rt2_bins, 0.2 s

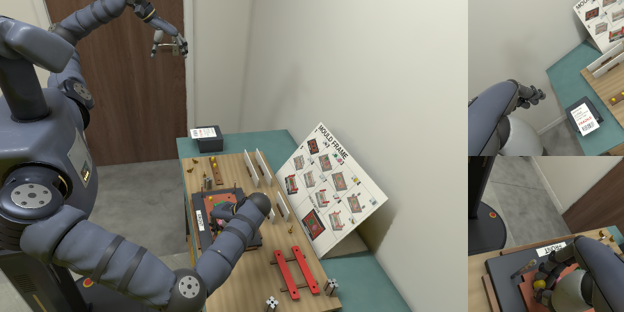R 483 -87 62, -2 3 -100, -63 77 4, 5, tips 15 35 124, 24 56 126, 6 55 125, -10 43 56, -22 42 51. L 385 452 450, 0 0 -100, -100 0 0, 96, tips 15 12 123, 21 -106 124, 4 -106 125, -13 -107 122, -28 -104 102. Base. Camera 328 -667 847, 23 75 -62, 97 -24 7

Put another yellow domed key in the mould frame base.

0 128 128 125 128 128 128 255 128 128 128 128 128 128 128 128 128 128 128 128 128 128 128 128 128 128 128 128 128 0 128 128 128 128 128 128 128 128 128 128 128 128 128 128 128 128 128 128
